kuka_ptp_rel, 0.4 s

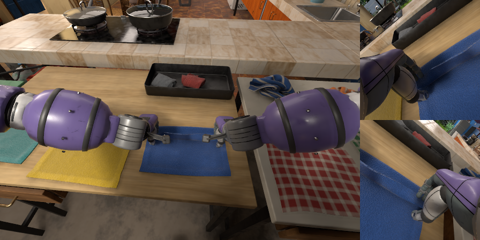R joints 116 41 -125 118 -153 64 -72, 494 -137 830, 5 0 -100, 100 -7 5, 32, tips 15 23 124, 21 70 125, 4 70 125, -12 70 122. L joints 113 37 -120 115 25 -64 104, 504 96 830, 8 -1 -100, -100 3 -8, 33, tips 15 -23 124, 21 -70 125, 4 -71 125, -12 -71 122. Torso joints 426. Base. Head 0 49. Camera 166 0 1305, 66 0 -75, 0 -100 0

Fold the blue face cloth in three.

R: PTP_REL {A1 -0.01, A2 0.14, A3 0.04, A4 0.83, A5 0.47, A6 0.84, A7 0.38}
R: GRIP(32.5)
L: PTP_REL {A1 0.13, A2 -0.04, A3 -0.08, A4 0.79, A5 0.58, A6 -0.91, A7 -0.18}
L: GRIP(33.2)
